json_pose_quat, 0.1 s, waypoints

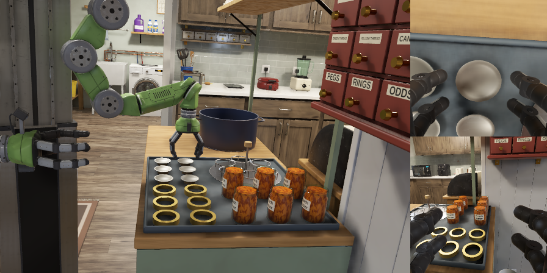R 437 40 231, 31 95 0, 95 -31 0, 81, tips 18 -49 147, 18 48 147, -18 48 147, -18 -48 147. L 122 521 53, 0 -1 -100, 41 91 -1, 71, tips 18 43 147, 18 -44 147, -18 -44 147, -18 44 147. Base. Camera 1209 -170 485, -78 56 -27, 57 82 7
{"right": {"position": [0.437, 0.040, 0.231], "rotation": [0.413, -0.573, -0.417, -0.573], "gripper": 0.081, "thumb": [0.018, -0.049, 0.147], "index": [0.018, 0.048, 0.147], "middle": [-0.018, 0.048, 0.147], "ring": [-0.018, -0.048, 0.147]}, "left": {"position": [0.122, 0.521, 0.053], "rotation": [0.001, 0.212, 0.977, -0.003], "gripper": 0.071, "thumb": [0.018, 0.043, 0.147], "index": [0.018, -0.044, 0.147], "middle": [-0.018, -0.044, 0.147], "ring": [-0.018, 0.044, 0.147]}, "base": [0.000, 0.000, 0.000]}

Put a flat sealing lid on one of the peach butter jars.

{"right": {"position": [0.438, 0.039, 0.231], "rotation": [0.415, -0.572, -0.416, -0.573]}, "left": {"position": [0.122, 0.522, 0.030], "rotation": [0.002, 0.212, 0.977, -0.001], "ring": [-0.018, 0.043, 0.147]}, "base": [0.000, 0.000, -0.001]}
